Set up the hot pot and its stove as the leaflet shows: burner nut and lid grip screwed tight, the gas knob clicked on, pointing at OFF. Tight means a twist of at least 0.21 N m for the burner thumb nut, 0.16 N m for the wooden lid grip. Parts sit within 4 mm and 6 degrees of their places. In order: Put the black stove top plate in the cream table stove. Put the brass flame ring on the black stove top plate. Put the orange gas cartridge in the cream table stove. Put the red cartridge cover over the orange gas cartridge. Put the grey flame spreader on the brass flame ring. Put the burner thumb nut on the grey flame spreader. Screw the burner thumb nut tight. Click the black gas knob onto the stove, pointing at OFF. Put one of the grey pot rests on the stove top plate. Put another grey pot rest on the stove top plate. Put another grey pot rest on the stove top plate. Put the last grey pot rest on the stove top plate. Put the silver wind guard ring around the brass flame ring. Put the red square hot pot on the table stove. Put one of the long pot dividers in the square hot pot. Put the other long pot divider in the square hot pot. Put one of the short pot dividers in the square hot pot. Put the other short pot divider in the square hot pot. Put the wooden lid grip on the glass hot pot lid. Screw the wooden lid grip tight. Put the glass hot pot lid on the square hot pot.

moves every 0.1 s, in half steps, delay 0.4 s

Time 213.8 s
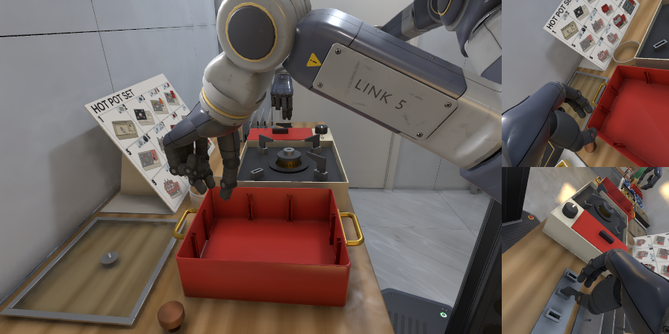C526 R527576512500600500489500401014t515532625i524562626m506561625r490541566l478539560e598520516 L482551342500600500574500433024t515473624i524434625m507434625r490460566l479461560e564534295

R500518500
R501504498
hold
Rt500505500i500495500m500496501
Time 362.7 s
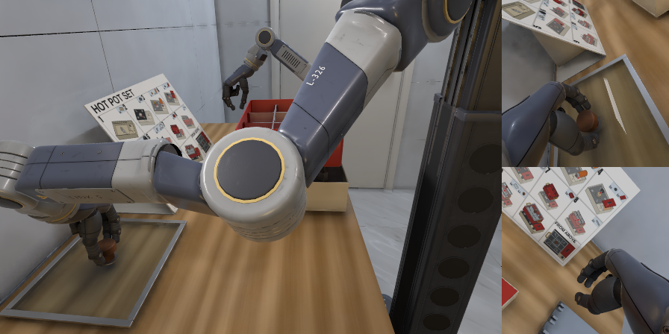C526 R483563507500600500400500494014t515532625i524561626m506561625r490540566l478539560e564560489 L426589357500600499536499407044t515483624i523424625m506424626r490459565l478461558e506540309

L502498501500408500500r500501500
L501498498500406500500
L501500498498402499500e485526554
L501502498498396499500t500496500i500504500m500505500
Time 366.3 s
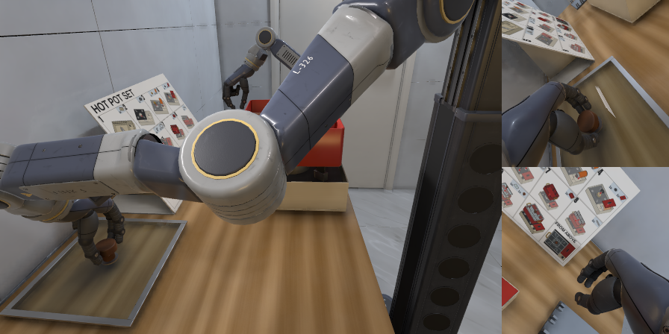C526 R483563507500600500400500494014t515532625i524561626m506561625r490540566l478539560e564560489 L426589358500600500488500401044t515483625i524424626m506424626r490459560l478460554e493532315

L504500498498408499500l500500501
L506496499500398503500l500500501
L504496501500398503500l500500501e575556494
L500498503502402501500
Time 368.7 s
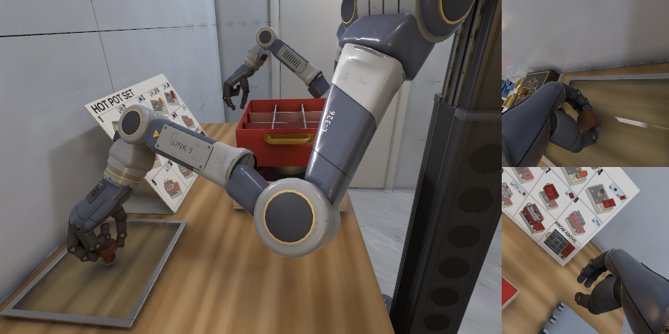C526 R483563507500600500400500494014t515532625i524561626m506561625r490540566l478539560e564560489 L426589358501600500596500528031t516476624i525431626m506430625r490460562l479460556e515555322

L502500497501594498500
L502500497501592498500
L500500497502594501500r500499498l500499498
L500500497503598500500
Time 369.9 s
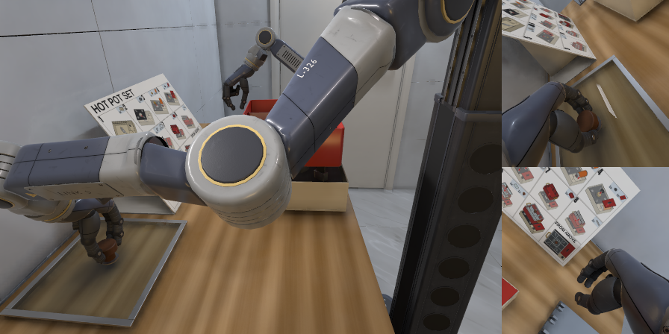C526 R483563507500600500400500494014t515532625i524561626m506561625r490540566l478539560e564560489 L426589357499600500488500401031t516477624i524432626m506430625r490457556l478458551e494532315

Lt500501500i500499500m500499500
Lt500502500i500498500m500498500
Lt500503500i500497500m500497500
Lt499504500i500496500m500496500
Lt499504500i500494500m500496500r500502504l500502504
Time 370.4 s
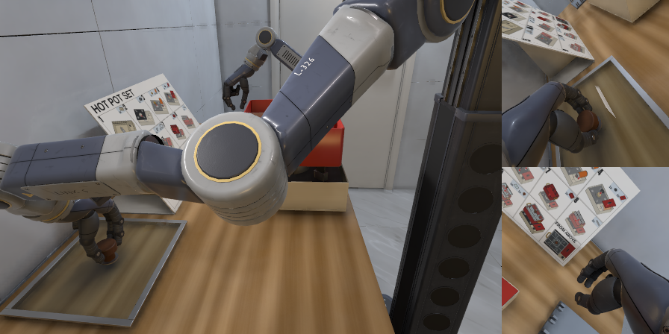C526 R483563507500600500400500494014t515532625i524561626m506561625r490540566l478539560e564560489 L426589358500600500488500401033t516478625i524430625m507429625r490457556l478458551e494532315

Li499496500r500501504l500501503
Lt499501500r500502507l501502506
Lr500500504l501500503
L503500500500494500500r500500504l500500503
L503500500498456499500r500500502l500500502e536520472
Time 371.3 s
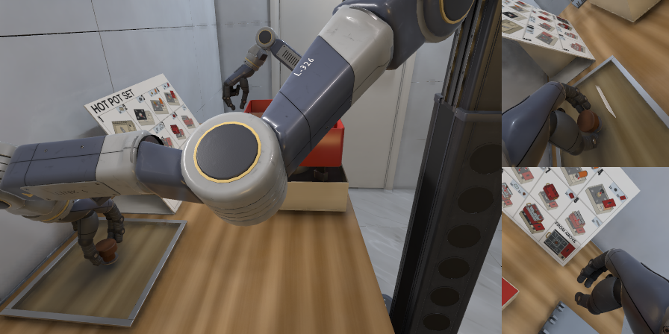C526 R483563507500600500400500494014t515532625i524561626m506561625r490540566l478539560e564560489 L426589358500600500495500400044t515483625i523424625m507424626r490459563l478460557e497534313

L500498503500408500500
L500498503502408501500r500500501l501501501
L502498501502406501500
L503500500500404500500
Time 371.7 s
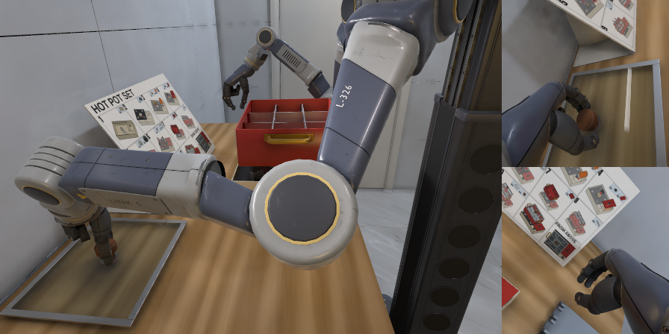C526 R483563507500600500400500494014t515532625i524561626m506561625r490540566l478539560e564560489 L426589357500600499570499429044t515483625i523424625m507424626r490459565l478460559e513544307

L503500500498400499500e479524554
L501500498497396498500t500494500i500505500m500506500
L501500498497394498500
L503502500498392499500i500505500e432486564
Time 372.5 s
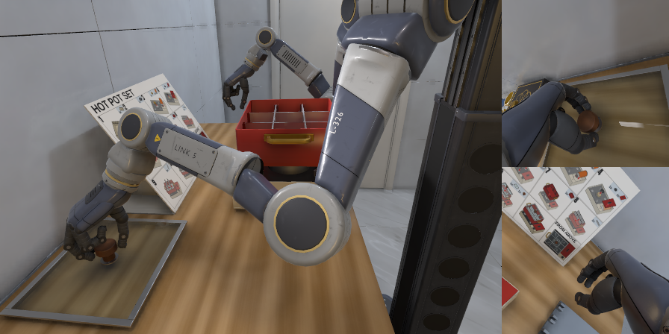C526 R483563507500600500400500494014t515532625i524561626m506561625r490540566l478539560e564560489 L426589358500600501574500567035t515478625i523429625m507429626r490460566l479461560e508553327

L504500498500552497500t502486497i499505498m499508497r500500497l500500498e529510462
L504500498501590498500t502481495i499508497m499510496
L504500498500604500500t501484496i499508498m500508497l501500497e567522435
L503500500500608500500t499483496m500508497r500500497l501499497
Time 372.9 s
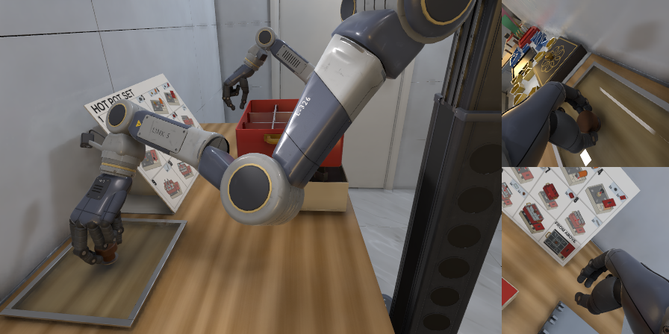C526 R483563507500600500400500494014t515532625i524561626m506561625r490540566l478539560e564560489 L426589358500600500541501591034t514479625i524431626m507429626r490460566l479461560e500550336

L503500500500608500500i499509498e553500440
L503500500502606501500r500500497l500500498
L503500500502602501500r499500497l500500498
L503500500500598500500
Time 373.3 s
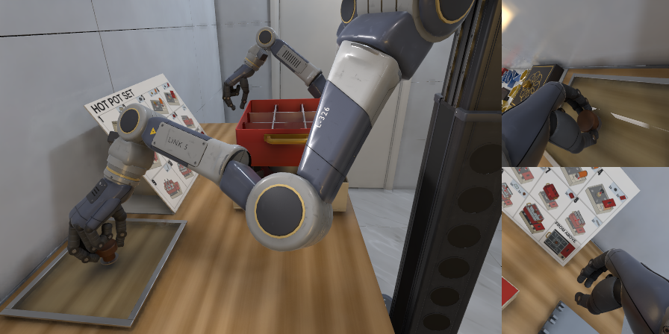C526 R483563507500600500400500494014t515532625i524561626m506561625r490540566l478539560e564560489 L426589358500600499589500547031t516476624i524431625m506431625r491460563l479461557e513555322

L502500497501596498500m500509497r500499497l500499498
L502500497501594498500
L501500498501594498500
L501500498501596498500t500484496r499499498l500499498
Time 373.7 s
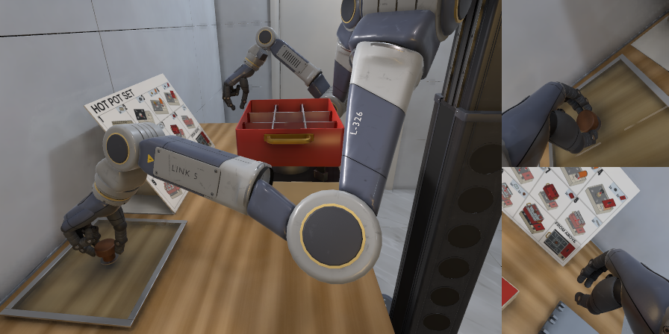C526 R483563507500600500400500494014t515532625i524561626m506561625r490540566l478539560e564560489 L426589358500600499595500469031t515476624i524431625m506430625r490460560l479460554e518549310

L501500498503600500500
L501500498503604500500
L500498500502582501500i499508498m500509498r500498499e425448543
L500498500500538500500
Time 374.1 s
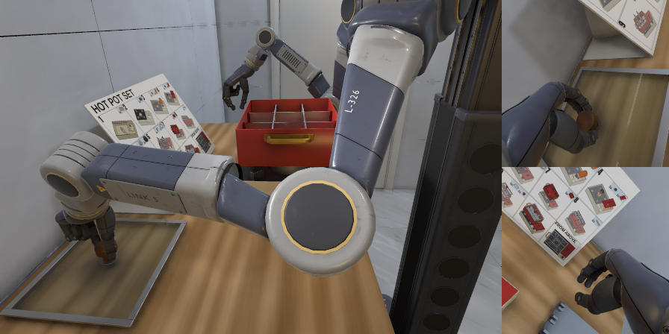C526 R483563507500600500400500494014t515532625i524561626m506561625r490540566l478539560e564560489 L426589358500600499543499410031t515476624i524431625m506430625r490459557l479459552e507540307

L500498500500510500500
hold
hold
Lt499491498i500504499m500504498
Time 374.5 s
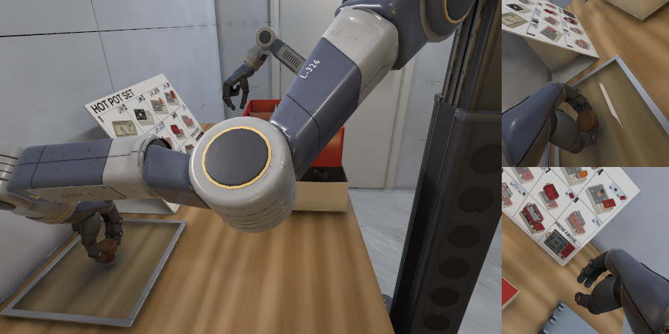C526 R483563507500600500400500494014t515532625i524561626m506561625r490540566l478539560e564560489 L426589357500600500488500401031t515476624i524431625m506431625r490457556l478459551e493531314

Lt499500500i500501500m500501500
Lt500502500i500498500m500498500
Lt500503500i500497500m500497500
L503500500t500503500i500496500m500496500
Lt500505500i500495500m500494500r500501502l500501501
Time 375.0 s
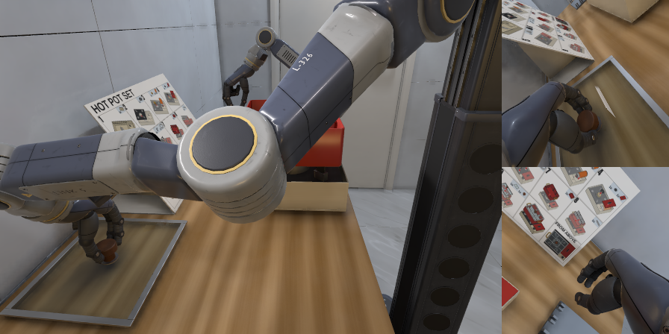C526 R483563507500600500400500494014t515532625i524561626m506561625r490540566l478539560e564560489 L426589358500600500487500401033t515478624i524430625m507430626r490457556l478459551e493531315

Lt500503500r500504504l501503503
L503498500i500497500r500501505l501502505
Lr500501503
Lr500500506
L501498498500476500500l500499503
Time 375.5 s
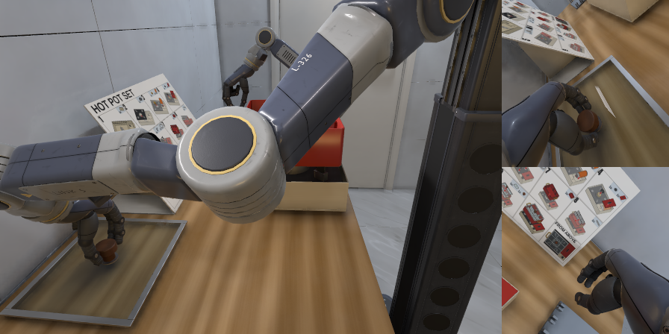C526 R483563507500600500400500494014t515532625i524561626m506561625r490540566l478539560e564560489 L426589358500600500487500401043t515483624i524425625m507424626r490458557l478460552e493531315

L501500498500436500500r500501505
L504500498500410500500r500500502l500500503
L503498500500402500500e575542464
L502498501500404500500
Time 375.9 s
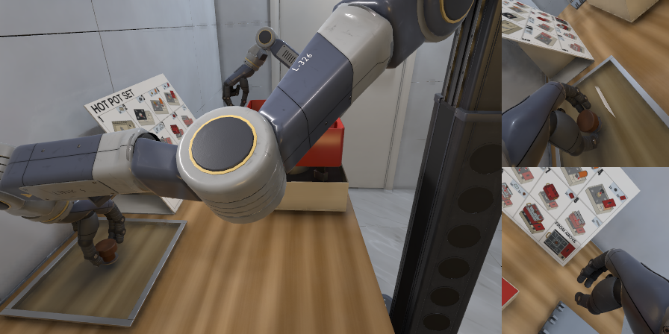C526 R483563507500600500400500494014t515532625i524561626m506561625r490540566l478539560e564560489 L426589357500600500502500400045t515483624i524424625m507423626r490460564l479461557e495532313

L503498502500408500500
L500498503502412501500
L502498501502412501500
L503498500500408500500
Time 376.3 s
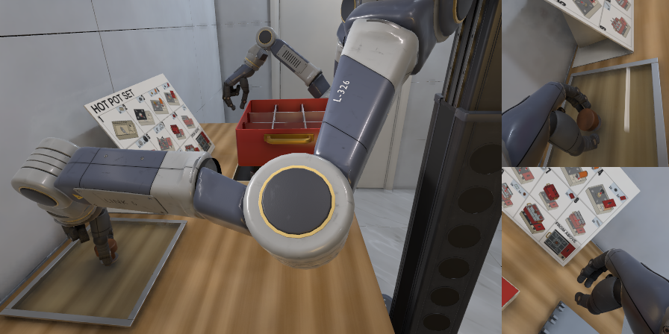C526 R483563507500600500400500494014t515532625i524561626m506561625r490540566l478539560e564560489 L426589357500600499568499427045t515483624i524424625m507423626r490460566l478461559e511542306

L502500501498404499500
L501500498498408499500e479522552
L501500498497442500500
hold
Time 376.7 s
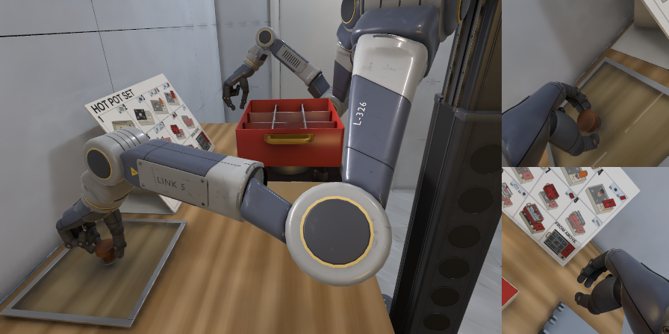C526 R483563507500600500400500494014t515532625i524561626m506561625r490540566l478539560e564560489 L426589358500600501599500487045t515483624i524424625m507423626r490460566l478461559e518550310

hold
Lt500496500i500504500m500505500
L504500498500500500500t500495500i500505500
L503500500m500506500
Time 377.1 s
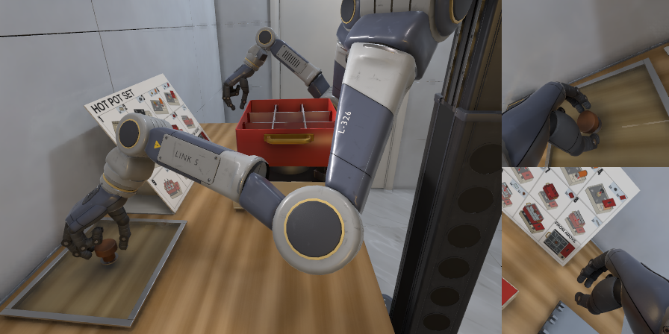C526 R483563507500600500400500494014t515532625i524561626m506561625r490540566l478539560e564560489 L426589358499600500598501522045t515483624i524424625m507423626r490460566l478461559e515553318

Lt500496500i500504500m500506500
Lt500497500i500504500m500506500
Lt500501500i500504500m500501499
Lt499500500i499500500m500502499
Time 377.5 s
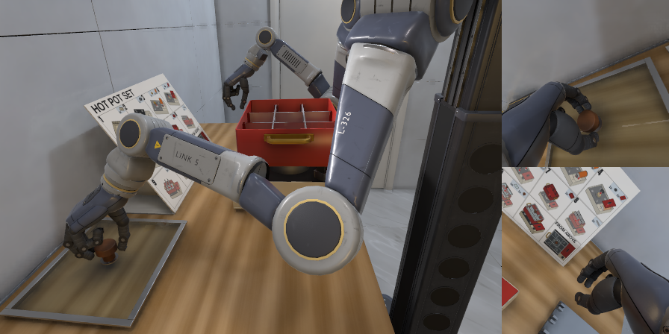C526 R483563507500600500400500494014t515532625i524561626m506561625r490540566l478539560e564560489 L426589358500600500597501522036t515479624i524428625m507428626r490460566l478461559e515553318

Lt501485497i499506499m499508497r500500499l500500499
Lt502471492i498512497m499515495r500500497l501500497
Lt503472491i498513496
L501498498500504500500t503472491i498513496m500515495r500500497
L501498498500530500500i498514496r500500497l501499498
L501498498500554500500l501500498
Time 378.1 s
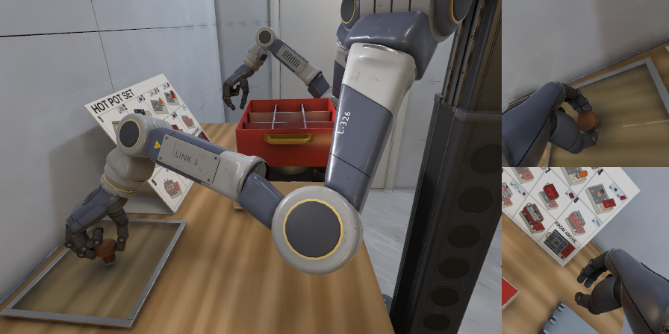C526 R483563507500600500400500494014t515532625i524561626m506561625r490540566l478539560e564560489 L426589358500600500598500522030t515476624i524431625m506431625r490460564l479461558e515553318

L501496498500540500500r500500497l500500498
Lt502469489i499515496m499516494r500500497l500500498
L503498500502502501500t502465487i498517495m499518493l500500498
Lt502464485i498518494m499519492r500499497l500499498
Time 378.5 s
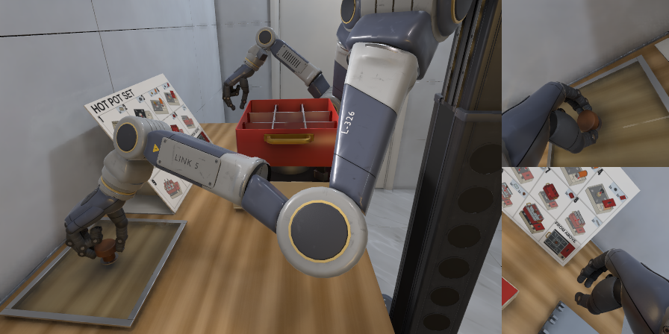C526 R483563507500600500400500494014t515532625i524561626m506561625r490540566l478539560e564560489 L426589357500600499600500497030t516476624i523431625m506432625r490460561l479460555e517552314

hold
L500498500500504500500l500499499
L500498500500530500500t501464486r499499499l500499499e494482478
L502498501500554500500
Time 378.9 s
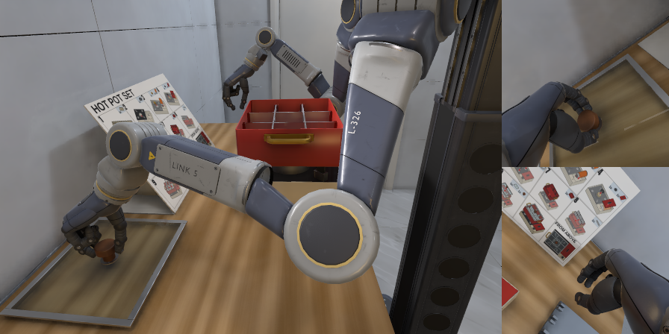C526 R483563507500600500400500494014t515532625i524561626m506561625r490540566l478539560e564560489 L426589357500600500600500494029t517476624i524431625m506432625r490460558l479460553e518552313

L501498498500540500500t502462485i497519494r499499499l500499499
hold
hold
Lt502462485i498519494r500499499
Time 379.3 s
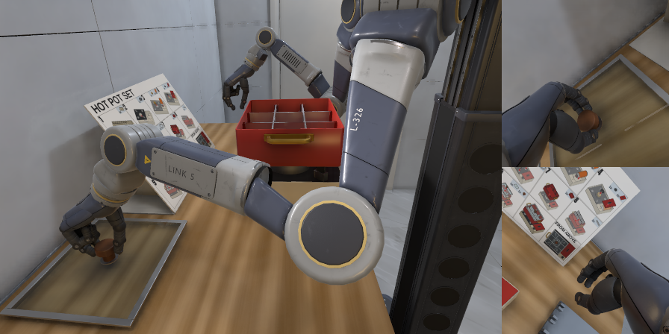C526 R483563507500600500400500494014t515532625i524561626m506561625r490540566l478539560e564560489 L426589358500600500596500473029t516476624i524432625m506432625r490459557l478459551e517549309

L501498498500506500500
L503500500500532500500
L503500500500554500500
L503498500500538500500
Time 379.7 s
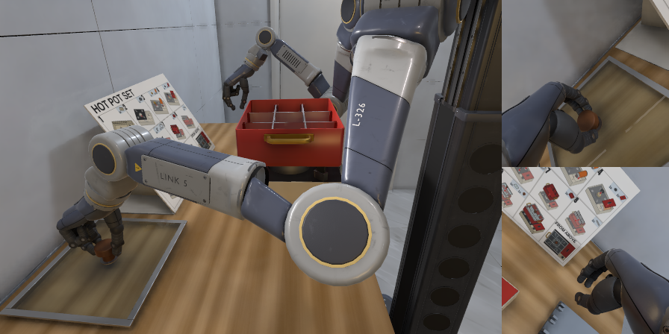C526 R483563507500600500400500494014t515532625i524561626m506561625r490540566l478539560e564560489 L426589358500600500594500467029t516476624i523432625m506432625r490458556l478458551e517548308

L503498500500514500500
hold
hold
Lt501463485r500499500
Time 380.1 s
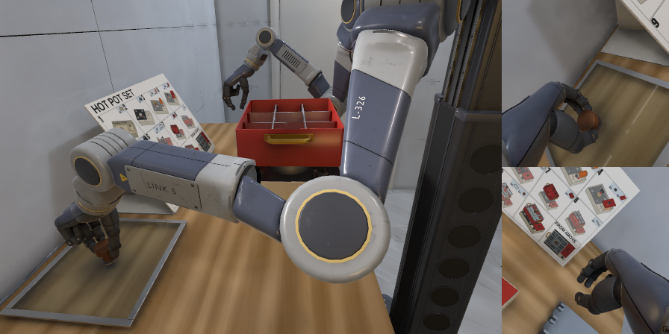C526 R483563507500600500400500494014t515532625i524561626m506561625r490540566l478539560e564560489 L426589358499600499582500443029t516476624i524432625m506432625r490458556l478458551e515545306

hold
hold
hold
hold
L503500500500530500500
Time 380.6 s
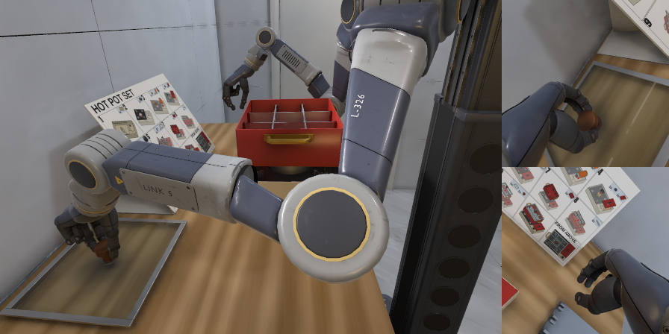C526 R483563507500600500400500494014t515532625i524561626m506561625r490540566l478539560e564560489 L426589358500600500582500442029t515476624i524432625m506432625r490457556l478458551e515545306

L503500500500556500500
L503498500500542500500
hold
hold
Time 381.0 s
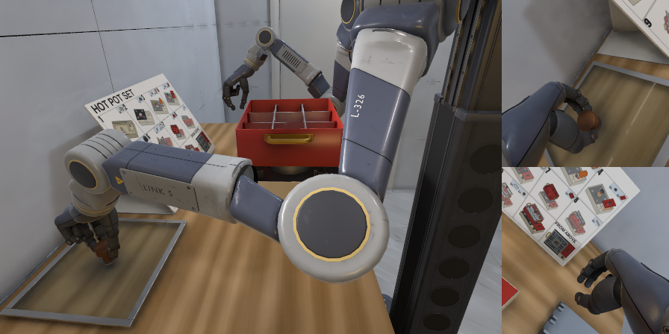C526 R483563507500600500400500494014t515532625i524561626m506561625r490540566l478539560e564560489 L426589358499600500572500431029t515476624i524432625m506432625r490457556l478458551e514544305

hold
L503498500500532500500
L503498500500558500500
L500498500500540500500e465476506
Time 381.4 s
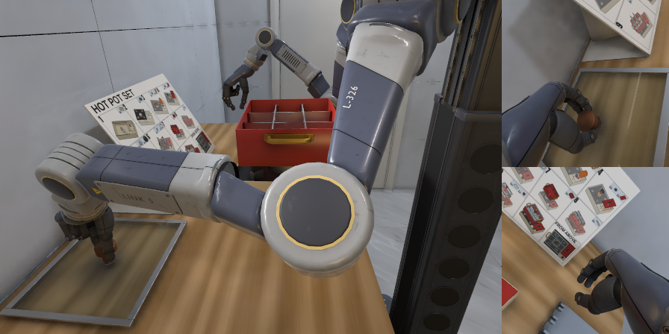C526 R483563507500600500400500494014t515532625i524561626m506561625r490540566l478539560e564560489 L426589358499600500563500422029t514476624i524432625m506432625r490457556l478458551e512542305

L502498501500514500500
L502498501500502500500
hold
L503498500500504500500
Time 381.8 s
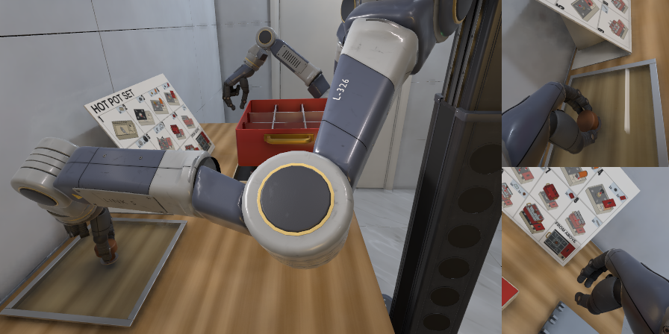C526 R483563507500600500400500494014t515532625i524561626m506561625r490540566l478539560e564560489 L426589358500600500539500408029t514476624i524432625m506432625r490457556l478458551e506538306

L503498500500530500500
L502498501500554500500
L502498501500540500500
L502498501500514500500
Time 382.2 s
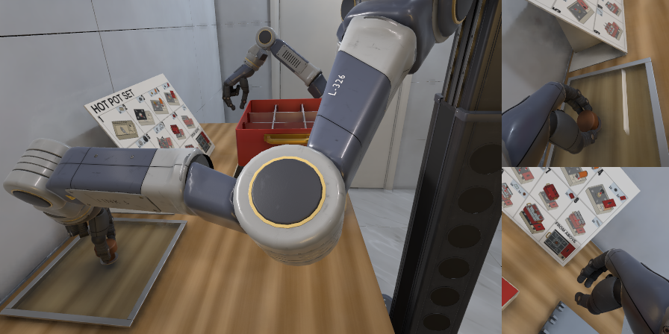C526 R483563507500600500400500494014t515532625i524561626m506561625r490540566l478539560e564560489 L426589358500600500534500406029t514476624i524432625m506431625r490457556l478458551e506537306

hold
hold
L501498498500530500500
L503498500500556500500
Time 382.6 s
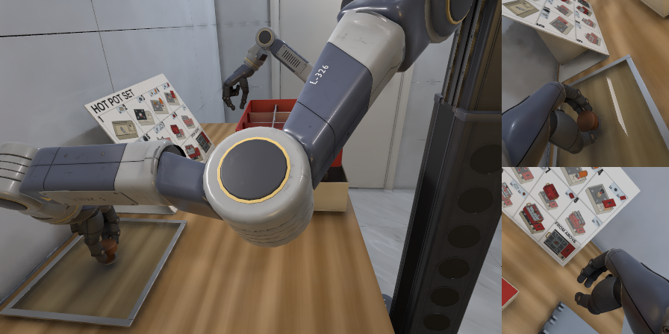C526 R483563507500600500400500494014t515532625i524561626m506561625r490540566l478539560e564560489 L426589358500600500512500401029t514476624i524432625m506432625r490457556l478458551e499534310

L502496501500542500500
hold
hold
hold
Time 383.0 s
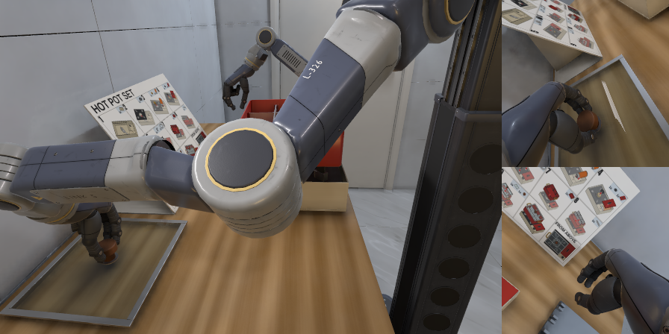C526 R483563507500600500400500494014t515532625i524561626m506561625r490540566l478539560e564560489 L426589358500600500491500400029t515476624i524432625m506432625r490457556l478458551e494531314

Lt500480495i499510498m500510497
Lt501500500i500501500m500501500
Lt500502500i500499500m500499500
Lt500502500i500497500m500497500
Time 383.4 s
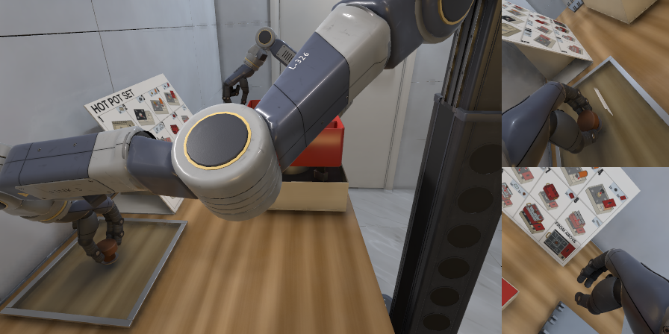C526 R483563507500600500400500494014t515532625i524561626m506561625r490540566l478539560e564560489 L426589358500600500484500401029t516476624i524432625m506432625r490457556l478458551e492530315

Lt500502500i500496500m500496500
Lt499507500i500492500m500492500r500501502l500501501
Lt499506500i500494500r500504504l501503503
Lt499503500i500497500r500501505l500501504
Lm501499500r500501503l500501503
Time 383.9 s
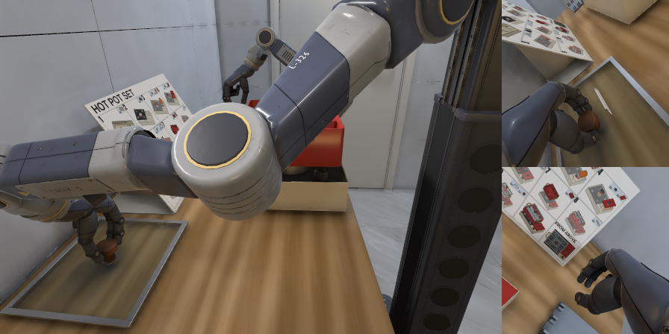C526 R483563507500600500400500494014t515532625i524561626m506561625r490540566l478539560e564560489 L426589358500600500484500401036t517479625i524428625m506429626r490457556l478458551e492530315

Lt499499500r500499505l500500506
L503500500500492500500
L503500500500478500500e516506482
L503498500500470500500r500500502
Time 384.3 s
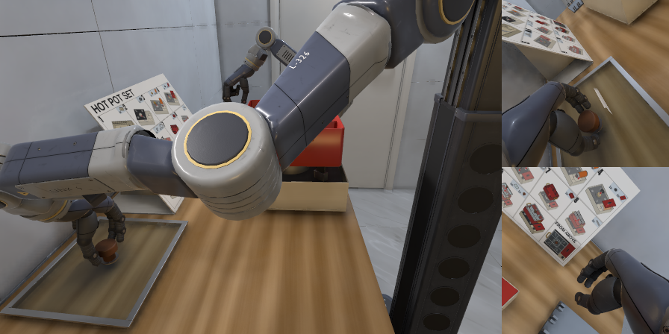C526 R483563507500600500400500494014t515532625i524561626m506561625r490540566l478539560e564560489 L426589358500600500484500401046t516484625i524423626m506423626r490459560l478460554e492530315

L503498500500468500500
L502500501500466500500
L502500501500466500500r500501501
L503500500499450502500
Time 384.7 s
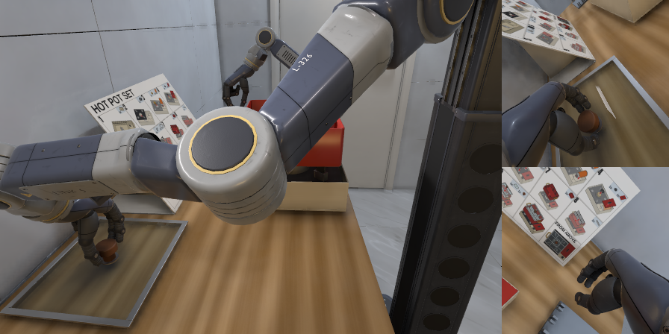C526 R483563507500600500400500494014t515532625i524561626m506561625r490540566l478539560e564560489 L426589358500600500495500400046t515484625i524423626m507423626r490459564l478460559e495531312

L501502498499424502500
L503500500500410500500e566546489
L504498501500408500500
L502496501500410500500
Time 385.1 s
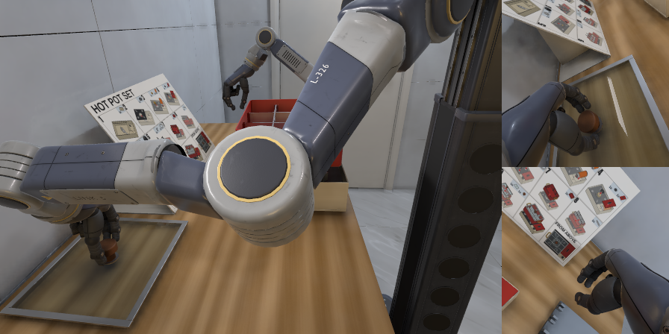C526 R483563507500600500400500494014t515532625i524561626m506561625r490540566l478539560e564560489 L426589358500600500523500403046t515484625i524423626m507423626r490459566l478460559e503536307

L500498503500410500500
L500500500500408500500
L500500500499404502500
L503500500497406500500
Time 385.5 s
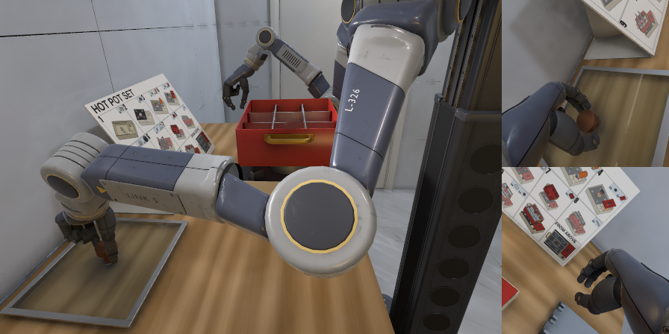C526 R483563507500600500400500494014t515532625i524561626m506561625r490540566l478539560e564560489 L426589358500600500583499445046t515484625i524423626m507423626r490460566l478460559e516546307

L503500500498440499500
hold
L502500497498496499500
Lt500495500i500505500m500505500
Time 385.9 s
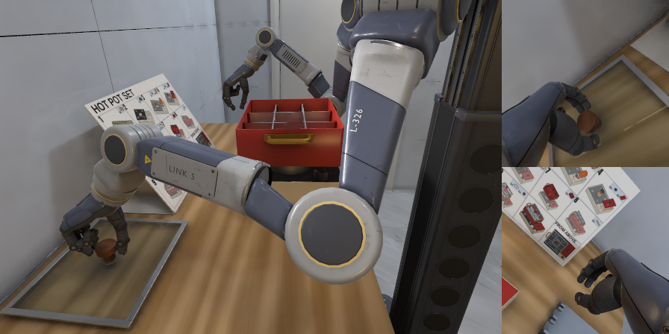C526 R483563507500600500400500494014t515532625i524561626m506561625r490540566l478539560e564560489 L426589358500600500599500513046t515484625i524423626m507423626r490460566l478460559e517554317

Lm500506500
Lt500495500i500505500m500506500
Lt500495500i500506500m500506500
Lt500496500i500505500m500506500
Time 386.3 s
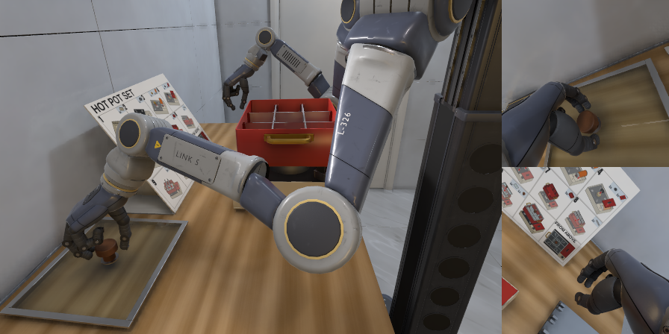C526 R483563507500600500400500494014t515532625i524561626m506561625r490540566l478539560e564560489 L426589358500600500597500523044t515483625i524424626m507424626r490460566l478460559e515554319

Lt500500499i500506500m500501499
Lt500492498i499504499m499505498
Lt502477494i498510497m499511495r500500498l501500498
Lt504463487i498517494m499518493r500500497
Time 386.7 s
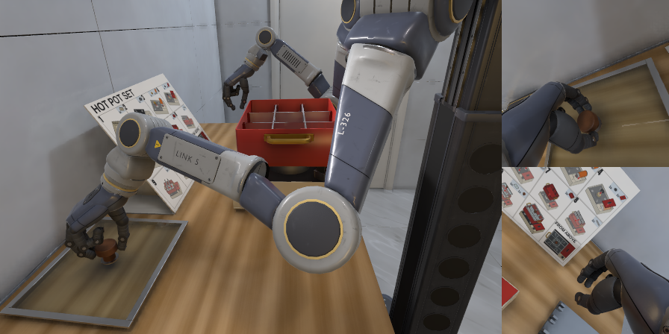C526 R483563507500600500400500494014t515532625i524561626m506561625r490540566l478539560e564560489 L426589358500600500597500523034t515478625i524430626m507430626r490460566l478460559e515554319

Lt504461485i498519494m499519492l501500497
L503500500500506500500i498520494m499520492r500500497
L503498500500532500500r500500497l501500498
L501498498500554500500i497520493l500500498e512488467
L501498498502538501500r500500497l500500498
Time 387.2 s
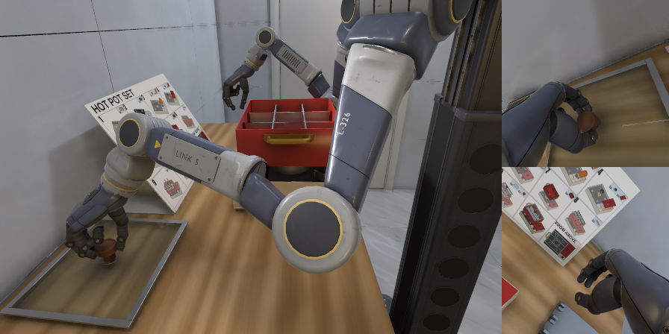C526 R483563507500600500400500494014t515532625i524561626m506561625r490540566l478539560e564560489 L426589358500600500598500522029t515476624i524432625m506431625r490460563l479460557e515554319

L502498501502514501500
L502498501t497462485r500499497l500499498
hold
L502498501500506500500
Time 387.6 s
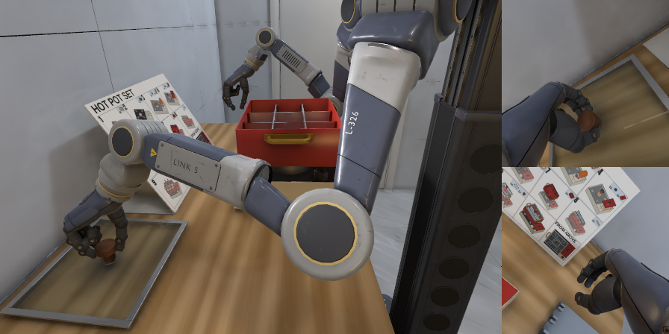C526 R483563507500600500400500494014t515532625i524561626m506561625r490540566l478539560e564560489 L426589358500600500600500496028t520476624i525432625m504433625r490460560l479460555e518552314

L502498501500532500500t495462484r500499498l500499498
L503498500500554500500
L501498498500540503500
Lt494463485r499499499
